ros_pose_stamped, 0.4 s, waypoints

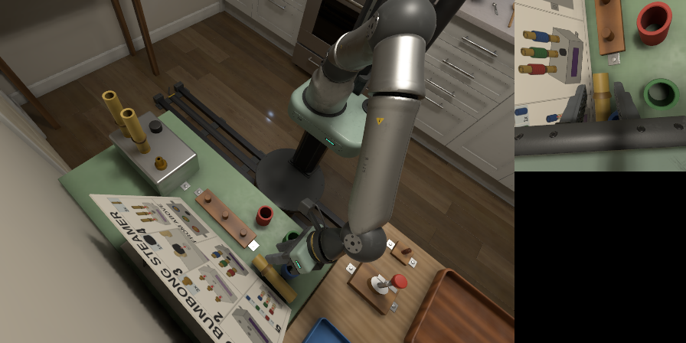R 586 227 90, 33 -43 -84, -93 2 -37, 36. Camera 759 230 713, -42 -26 -87, -68 73 11
pose: {position: {x: 0.5855, y: 0.2272, z: 0.0902}, orientation: {x: 0.642, y: -0.712, z: 0.282, w: 0.024}}
gripper: {position: 0.0364}

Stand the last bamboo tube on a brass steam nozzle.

pose: {position: {x: 0.6106, y: 0.2110, z: 0.0274}, orientation: {x: 0.636, y: -0.717, z: 0.285, w: 0.023}}
